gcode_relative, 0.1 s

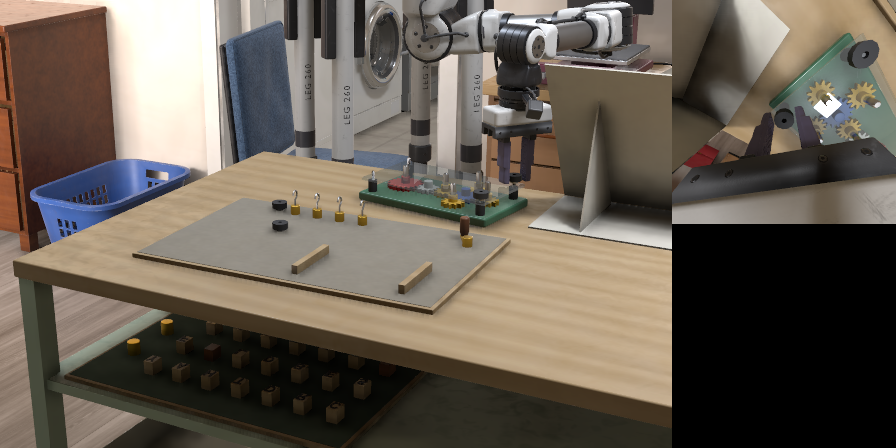R 715 -67 61, 1 0 -100, 4 -100 0, 31. Base. Camera 2339 -992 604, -89 33 -32, 35 94 -1

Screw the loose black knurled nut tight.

G91 G1 X0.0 Y0.0 Z0.0 A0.0 B0.0 C10.4 S30.9
